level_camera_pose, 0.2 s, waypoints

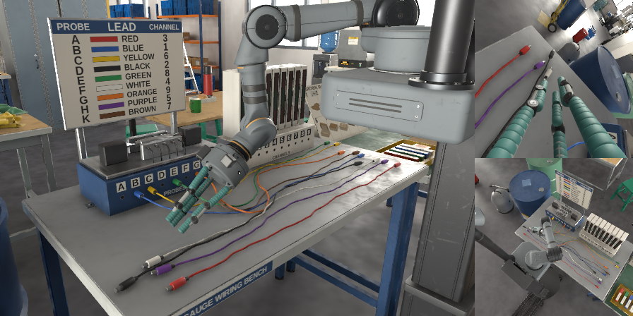R -133 407 732, -62 58 -52, -44 -81 -38, 27. Base. Camera 480, 0 33 94, 100 0 0
R467602433438558448456419462027 B500500500

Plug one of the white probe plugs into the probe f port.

R465607428439559446457419460027 B499500500
